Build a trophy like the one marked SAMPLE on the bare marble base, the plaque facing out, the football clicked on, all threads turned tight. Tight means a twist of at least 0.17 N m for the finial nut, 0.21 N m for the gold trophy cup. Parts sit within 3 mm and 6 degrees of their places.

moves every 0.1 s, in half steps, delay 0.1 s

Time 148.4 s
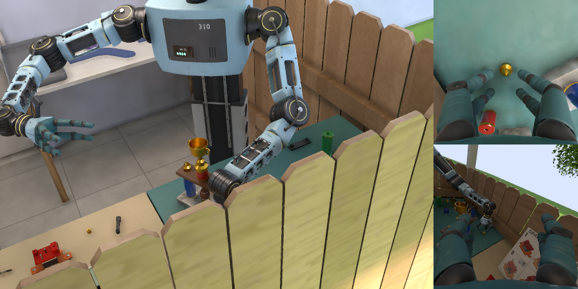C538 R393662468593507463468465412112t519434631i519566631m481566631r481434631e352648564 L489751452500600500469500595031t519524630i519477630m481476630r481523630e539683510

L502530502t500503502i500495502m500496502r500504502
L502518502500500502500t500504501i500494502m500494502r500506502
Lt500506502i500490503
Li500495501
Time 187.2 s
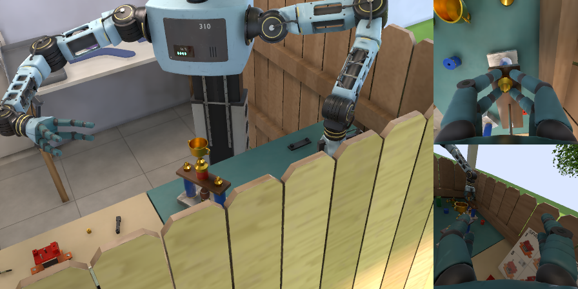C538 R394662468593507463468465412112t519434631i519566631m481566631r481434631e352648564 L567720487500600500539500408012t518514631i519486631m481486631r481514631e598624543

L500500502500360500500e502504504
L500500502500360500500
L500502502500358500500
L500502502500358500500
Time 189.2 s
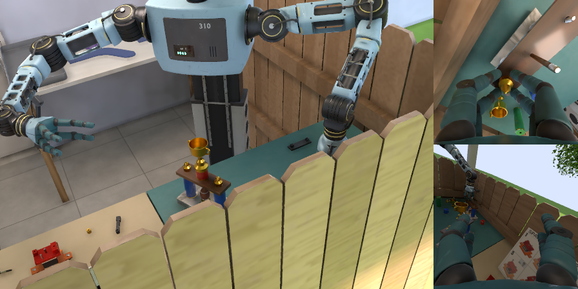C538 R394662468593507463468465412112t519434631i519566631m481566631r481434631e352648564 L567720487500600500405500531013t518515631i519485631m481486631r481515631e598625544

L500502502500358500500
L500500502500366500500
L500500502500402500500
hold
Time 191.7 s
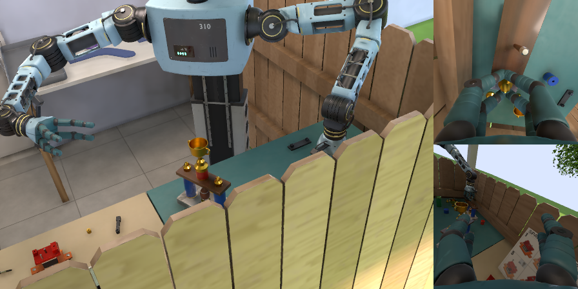C538 R394662469593507463468465412112t519434631i519566631m481566631r481434631e352648564 L567720488500600500445500584000t519502629i519495631m481496630r481504630e598625544

L500502500500646500500
L500502500500646500500
L500502500500646500500i500543460r500459462
L500500500500644500500
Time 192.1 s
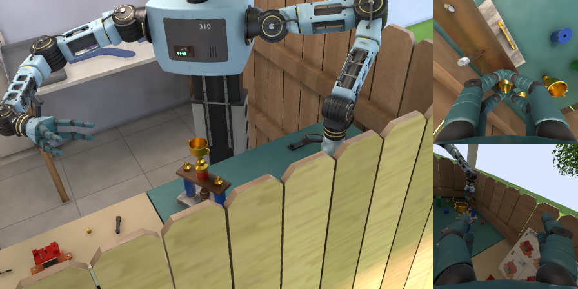C538 R394662468593507463468465412112t519434631i519566631m481566631r481434631e352648564 L567720488500600500524500597000t519502629i519494632m481496630r481505630e598625544

L500500500500644500500
L500502502500644500500t500476482
L500502502500644498500
L502502504500644498500m500539463
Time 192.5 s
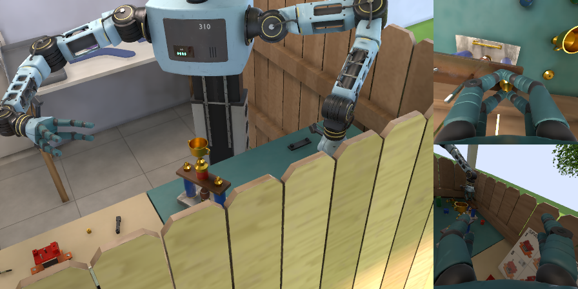C538 R393662468593507463468465412112t519434631i519566631m481566631r481434631e352648564 L566720487500600500587500549000t519499627i519494632m481497630r481503630e598625544

L502502502500646500500
L502502502500646500500i500543459
L502502500500646500500
L502502500500644500500m500540462
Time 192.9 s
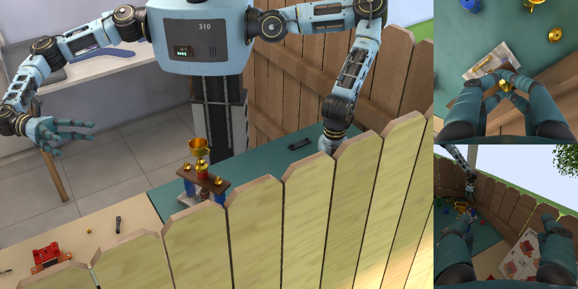C538 R394662469593507463468465412112t519434631i519566631m481566631r481434631e352648564 L567720488500600500595500470000t519499627i519493632m481496630r481504630e598624544

L500502500500644500500
L500502502500644500500i500545458
L500502502498644500500
L500502502500644500500m500539463
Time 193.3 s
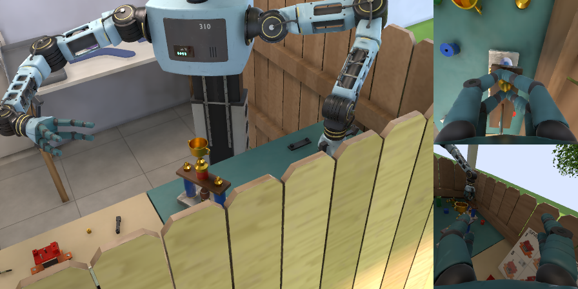C538 R394662468593507463468465412112t519434631i519566631m481566631r481434631e352648564 L567720487500600500543500410000t519498626i519494632m481497630r481503630e598624544

L500502502500646500500i500543459
L500502502500622500500
L500502502498578500500
Lt499478484
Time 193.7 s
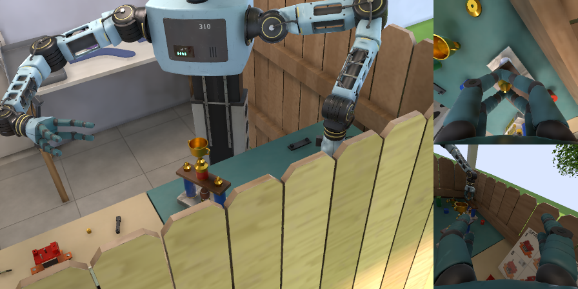C538 R394662468593507463468465412112t519434631i519566631m481566631r481434631e352648564 L567720487500600500469500405000t519498626i519493632m481497630r481505631e598624544

Lt499480485i500543462m500537466r500461465
Lt499484490i500538471m500532475r500466474
Lt499487493i500534476m500528480r500470479
Lt500490495i500530480m500524484r500474483
Lt500497499i500522487m500516490r500482489
Lt500510503i500505495m500500498r500499497
Lt499519505i500493498m500488501r500511500
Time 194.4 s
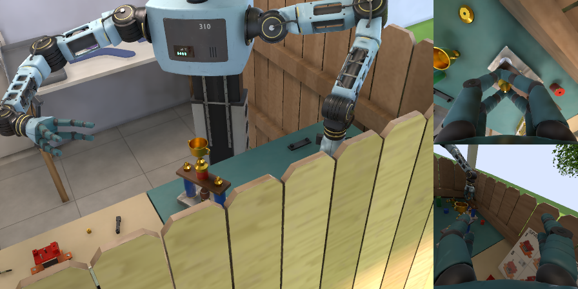C538 R394662468593507463468465412112t519434631i519566631m481566631r481434631e352648564 L567720487500600499461499408000t519498627i519491633m481496630r481506631e598624544

L500502502t499518504i500491498m500487501r500512500
hold
Li500495500
hold
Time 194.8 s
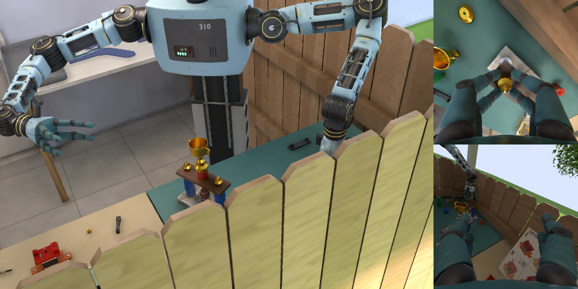C538 R394662468593507463468465412112t519434631i519566631m481566631r481434631e352648564 L567720487500600500461499408017t518517631i519484631m481484631r481516631e598624544

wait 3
L500504502
L502506504500498500500
L502506504500484500500
L502504502500464500500
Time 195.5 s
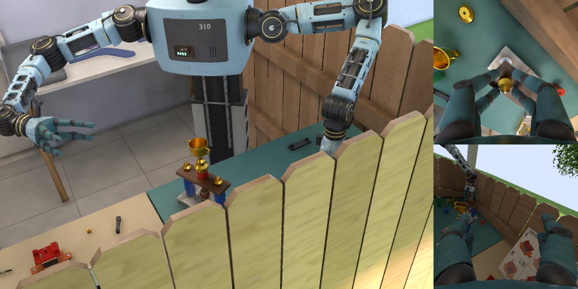C538 R394662468593507463468465412112t519434631i519566631m481566631r481434631e352648564 L567721488500600500461500408019t518518631i519482631m481482631r481518631e598624544

L500504502500428500500
L500504502500394500500
L500502502500372500500
L500502502500360500500
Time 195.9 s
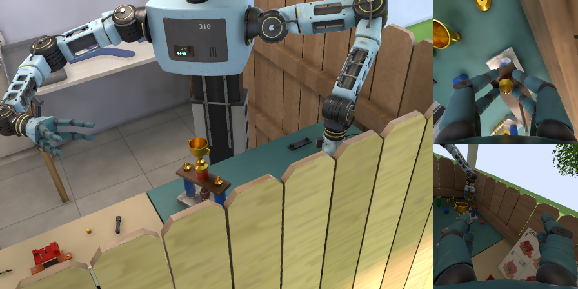C538 R394662468593507463468465412112t519434631i519566631m481566631r481434631e352648564 L567721488500600500502500400020t518518631i519482631m481482631r481518631e598624544

L500502502500356500500
L500502502500356500500
L500502502500356500500
L500502502500356500500
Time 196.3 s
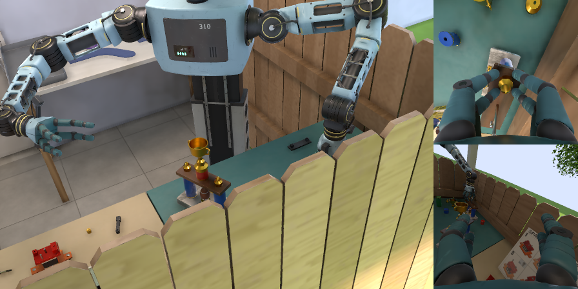C538 R394662468593507463468465412112t519434631i519566631m481566631r481434631e352648564 L567721488500600500574500433020t518518631i519482631m481482631r481518631e598624544

L500502502500356500500
L500502502500356500500
L500502502500356500500
L500502502500356500500
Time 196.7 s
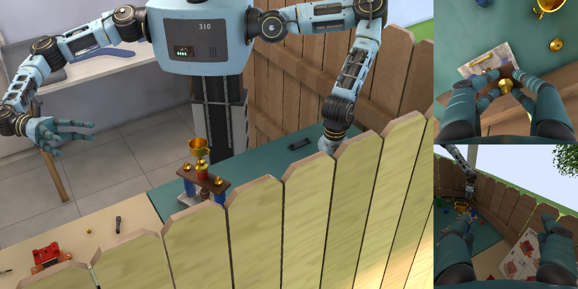C538 R394662468593507463468465412112t519434631i519566631m481566631r481434631e352648564 L567721488500600500600500507020t518518631i519482631m481482631r481518631e598624544

L500502502500356500500
L500502502500356500500
L500502502498356500500
L500502502498356500500
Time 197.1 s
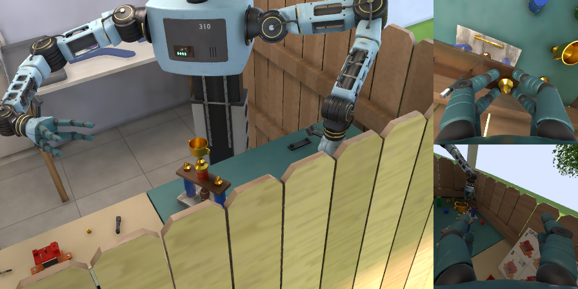C538 R394662468593507463468465412112t519434631i519566631m481566631r481434631e352648564 L567721488500600500563500578020t518518631i519482631m481482631r481518631e598624544

L500502502498356500500
L500502502500354502500e502506504
L500502500500354502500
L500502500500356502500
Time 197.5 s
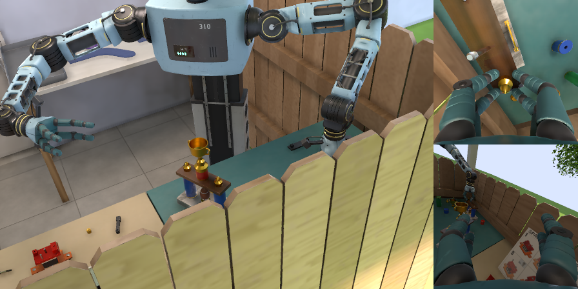C538 R394662468593507463468465412112t519434631i519566631m481566631r481434631e352648564 L567721488500600500486500599020t518518631i519482631m481482631r481518631e598624544

L500502502500356500500
L500502504500356500500
L500502502500356500500
L500502502498356500500
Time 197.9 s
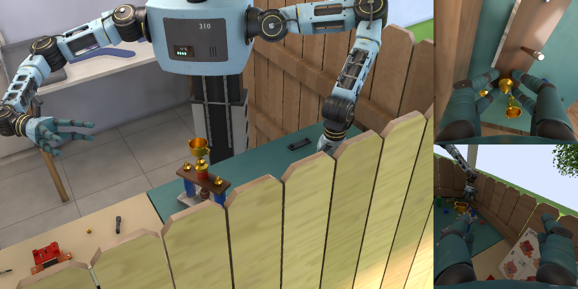C538 R394662468593507463468465412112t519434631i519566631m481566631r481434631e352648564 L567721488500600500418500558020t518518631i519482631m481482631r481518631e598625544

L500502502498356500500
L500502502500356500500
L500502502500356500500
L500502502500364500500
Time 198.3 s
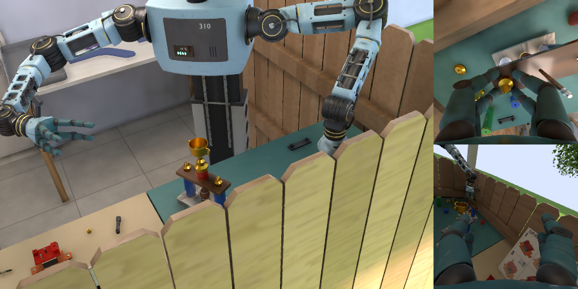C538 R394662468593507463468465412112t519434631i519566631m481566631r481434631e352648564 L567721488500600500402500480020t518518631i519482631m481482631r481518631e598625544

L500502502500400500500
hold
hold
hold
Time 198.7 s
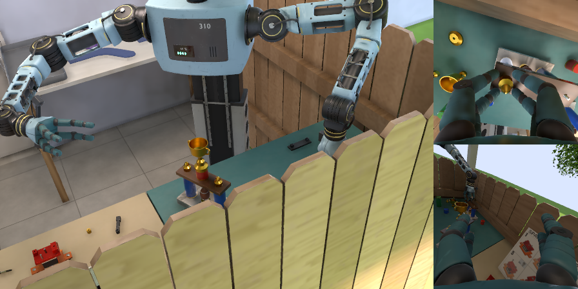C538 R394662468593507463468465412112t519434631i519566631m481566631r481434631e352648564 L567721488500600500425500433020t518518631i519482631m481482631r481518631e598625544

hold
hold
Lt500496500i500504500m500505500r500496500
hold
Lt500496500i500504500m500505500
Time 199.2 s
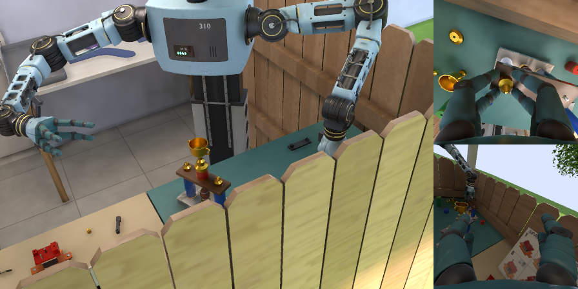C538 R394662468593507463468465412112t519434631i519566631m481566631r481434631e352648564 L567721488500600500426500433016t518516631i519484631m481484631r481517631e598625544

Lt500496500i500504500m500505500r500496500
Lt500496500i500504500m500505500r500496500
Lt500496500i500504500m500505500r500496500
Lt500495500i500504500m500505500r500496500
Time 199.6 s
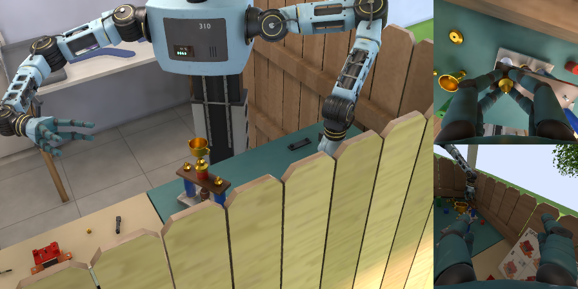C538 R394662468593507463468465412112t519434631i519566631m481566631r481434631e352648564 L567721488500600500426500433006t518511631i519488631m481489631r481512631e598625544

Lt500496500i500504500m500505500r500496500
Lt500495500i500504500m500505500r500496500
Li500504500r500496500
Li500504500r500496500
L500504502t500493497i500510496m500511495r500491496
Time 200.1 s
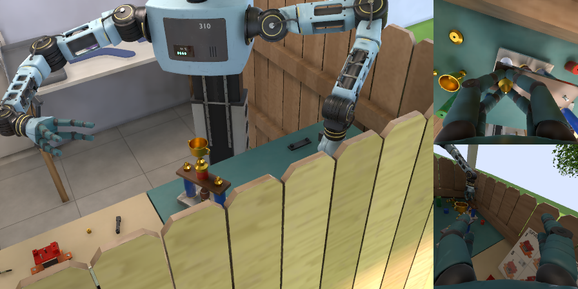C538 R394662468593507463468465412112t519434631i519566631m481566631r481434631e352648564 L567721488500600500426500433000t518506632i519492631m481494632r481508631e598625544

Lt500481489i500528483m500529482r500473483
Lt500471479i500540466m500541465r500461467
L500504502500522500500t500469477i500542461m500543460r500458462
L500502502500564500500m500542460r500459463
L500502502500602500500i500541462
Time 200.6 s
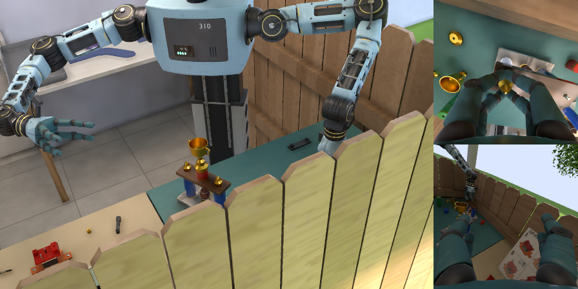C538 R394662468593507463468465412112t519434631i519566631m481566631r481434631e352648564 L567721488500600500422500437000t518504630i519495631m481497631r481506630e598625544

L500502502498626500500t500472479m500540461
L500502502498634500500r500461464
L500502502500638500500
L500502502500638500500
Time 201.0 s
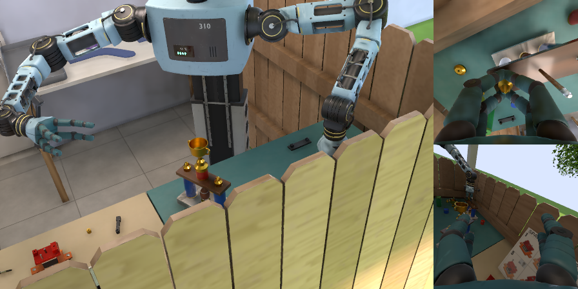C538 R394662468593507463468465412112t519434631i519566631m481566631r481434631e352648564 L567721488500600500400500501000t518502629i519495631m481497630r481504630e598625544

L502502502500638500500
L502502502500638500500t500476482r500462465
L500502502500638500500i500542461
L498504502500638500500
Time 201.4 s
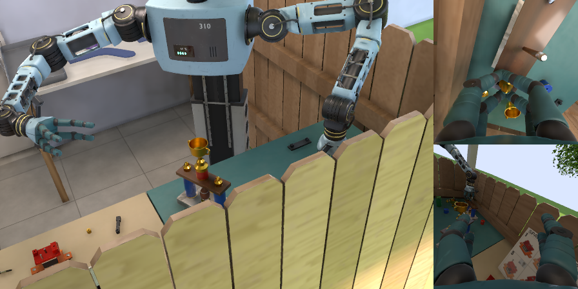C538 R394662468593507463468465412112t519434631i519566631m481566631r481434631e352648564 L567721487500600500429500571000t519498627i519493631m481497631r481503629e598625544

L500504502500638500500
L500504504500638500500m500542459
L500504502500640500500
L500504502500640498500i500544460
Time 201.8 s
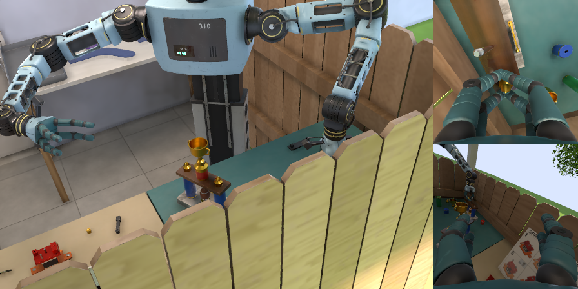C538 R394662469593507463468465412112t519434631i519566631m481566631r481434631e352648564 L567721487500600499500501600000t519498627i519492632m481497631r481503629e598624544

L500504504500640498500r500464467
L502504506500638498500i500545459r500465468
L502504506500638498500
L502504504502638498500e502508502
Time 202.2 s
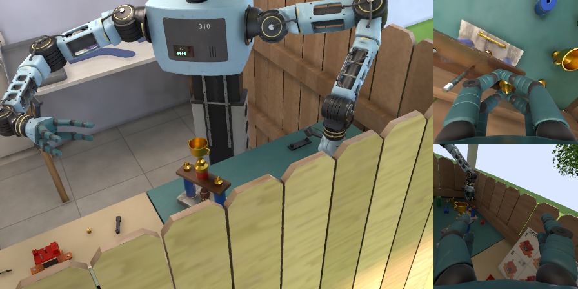C538 R393662468593507463468465412112t519434631i519566631m481566631r481434631e352648564 L567720487500600499571501571000t519498627i519491632m481496632r481501627e598624544

L502504502502638500500
L500504502500638500500
L502506502500638500500
L500506502500638498500
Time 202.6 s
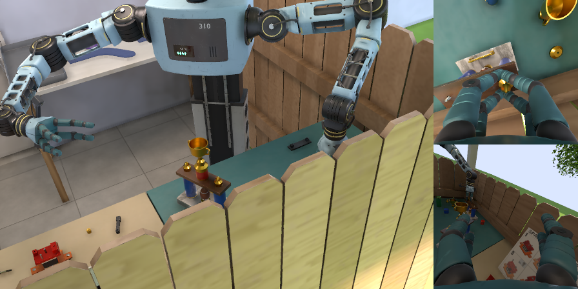C538 R394662468593507463468465412112t519434631i519566631m481566631r481434631e352648564 L567720488500600500600500501000t519498627i519491632m481494632r481501627e598624544

L500506502500638498500m500544457
L502506502500638498500
L502506502500638500500
L502506502500640500500
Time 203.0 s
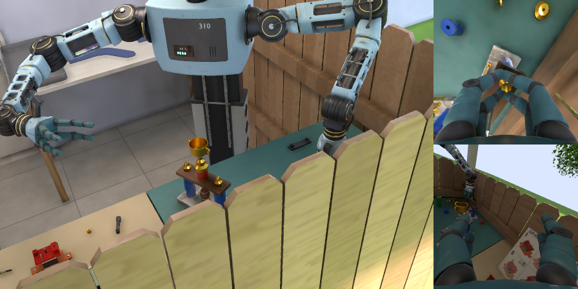C538 R394662469593507463468465412112t519434631i519566631m481566631r481434631e352648564 L567720488500600500572500430000t519498626i519491632m481494633r481501627e598624544

L502506500500640500500
L502506500500638498500
L500506500500638498500
L500506500500616498500
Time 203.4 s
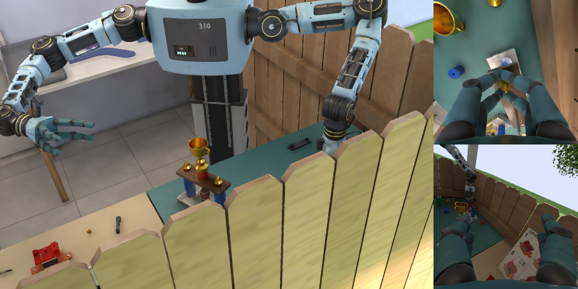C538 R394662469593507463468465412112t519434631i519566631m481566631r481434631e352648564 L567720488500600500502500400000t519498627i519491632m481494633r481501627e598624544

L500506502500574500500
hold
L502506504
hold
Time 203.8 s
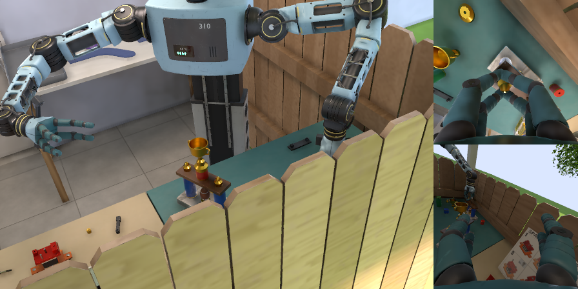C538 R394662468593507463468465412112t519434631i519566631m481566631r481434631e352648564 L567720487500600500461500408000t519498626i519491632m481494633r481501627e598624544

hold
L502502504500458500500t500478484i500545460m500544459r500466470
L502500504500418500500t500488491i500535473m500534472r500476481
L500500502500384500500t500508501i500510492m500508492r500500498
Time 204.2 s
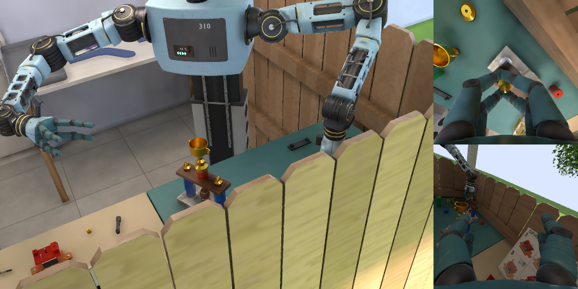C538 R394662468593507463468465412112t519434631i519566631m481566631r481434631e352648564 L567720488500600500470500405000t519498627i519491632m481494633r481501627e598624544

L500500502500372500500t500522504i500488499m500487498r500520504
L500502502500370500500t500522505i500485500m500485499r500522505
L500502502500370500500t500516503
L500502502500370500500
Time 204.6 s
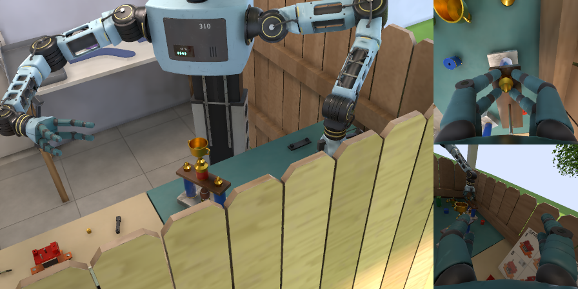C538 R394662468593507463468465412112t519434631i519566631m481566631r481434631e352648564 L567720488500600500539500408021t519519631i519482631m481482631r481517630e598624544

L500500500500368500500
L500500502500368500500r500502500
L500502502500370500500m500499500
L500502502500370500500
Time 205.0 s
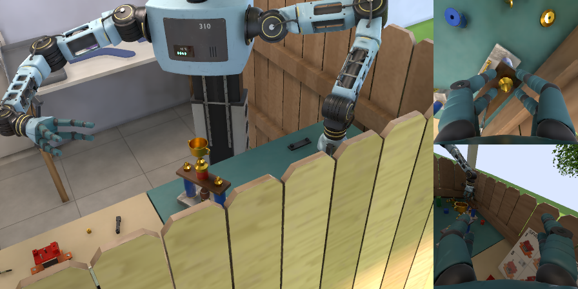C538 R394662468593507463468465412112t519434631i519566631m481566631r481434631e352648564 L567720488500600500591500459029t519523631i519477631m481478631r481523631e598624544

L500502502500370500500
L500502502500368500500
L500502502500368500500
L500502502500370500500
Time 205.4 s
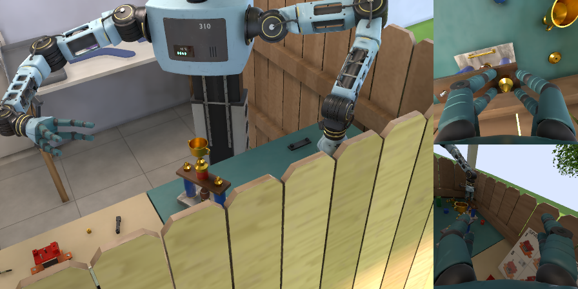C538 R394662468593507463468465412112t519434631i519566631m481566631r481434631e352648564 L567720488500600500595500531029t519523631i519477631m481477631r481523631e598624544

L500502502500370500500
L500500502500370500500
L500500502498368500500
L500502502498368500500
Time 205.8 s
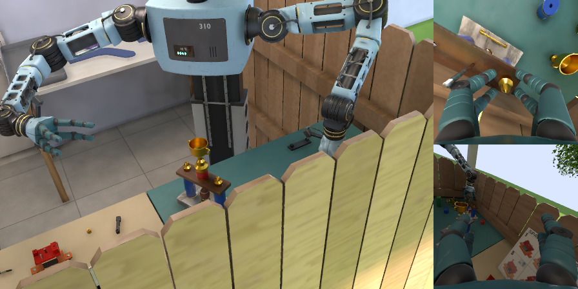C538 R394662468593507463468465412112t519434631i519566631m481566631r481434631e352648564 L567720488500600500549500587030t519523631i519477631m481477631r481523631e598624544

L502502502498370502500
L508502506500370502500
L516502512500370500500e500488510
L518502520500370500500e500484516
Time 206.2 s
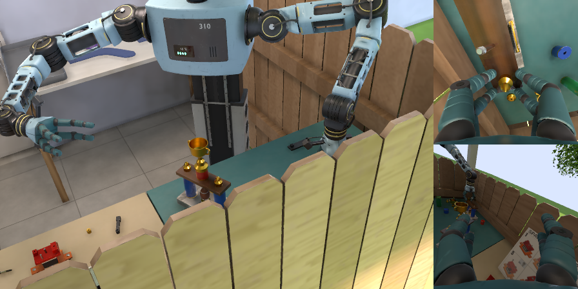C538 R394662468593507463468465412112t519434631i519566631m481566631r481434631e352648564 L567720488500600500478500597030t519523631i519477631m481477631r481523631e598624544

L514502526500376500500
L508502522500410500500
L504504516500450500500
hold
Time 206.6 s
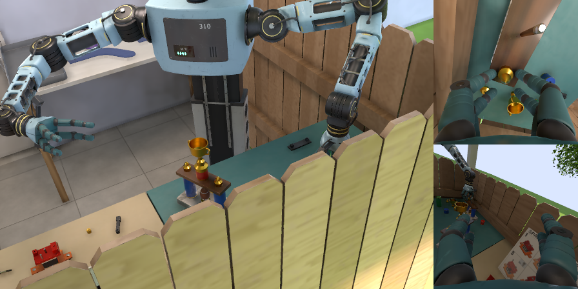C538 R394662468593507463468465412112t519434631i519566631m481566631r481434631e352648564 L570720491500600500425500566030t519523631i519477631m481477631r481523631e598621546

hold
hold
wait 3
Lt500496500i500506500m500505500r500495500
hold
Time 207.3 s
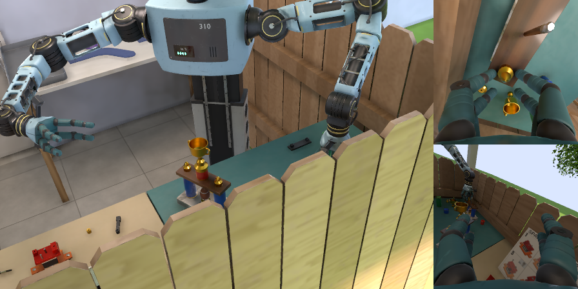C538 R394662468593507463468465412112t519434631i519566631m481566631r481434631e352648564 L570721492500600500422500562029t519523631i519477631m481477631r481523631e598621547

Lt500496500i500506500m500505500r500495500
Lt500496500i500501500m500505500r500495500
L500502502t500501500m500505500r500495500
Lt500501500m500505500r500495500
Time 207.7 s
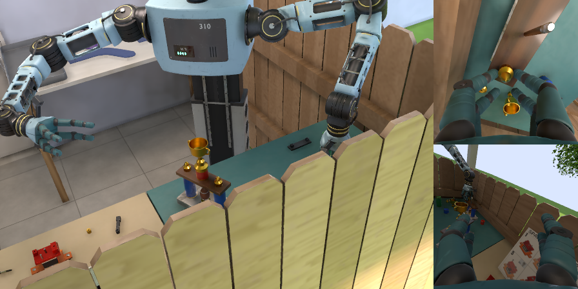C538 R394662468593507463468465412112t519434631i519566631m481566631r481434631e352648564 L570721492500600500422500562022t519519631i519480632m481483631r481517631e598621547

Lm500505500r500495500
Lt500494498i500511496m500508497r500492497
Lt500481493i500528487m500524487r500476487
Lt500479491i500531484m500526484r500474484
